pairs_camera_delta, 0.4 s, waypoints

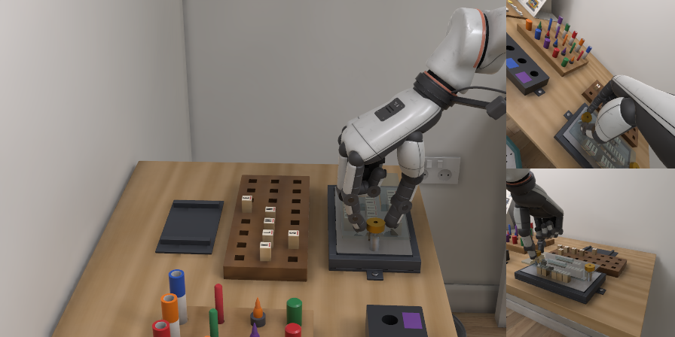R 182 73 1116, 0 90 45, -98 8 -16, 14, tips 21 42 177, 22 91 179, 10 64 102, -14 58 91, -30 57 82. Base. Camera 642, -2 -90 -44

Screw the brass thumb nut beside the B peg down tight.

position x=+0 y=+0 z=+0 grip=-9 thumb thumb_x=-20 thumb_y=+8 thumb_z=+0 index index_x=+19 index_y=-7 index_z=+0 middle middle_x=+0 middle_y=+0 middle_z=+0 ring ring_x=+0 ring_y=+0 ring_z=+0 little little_x=+0 little_y=+0 little_z=+0 | base forward=+0 left=+0 turn_left=+0.0
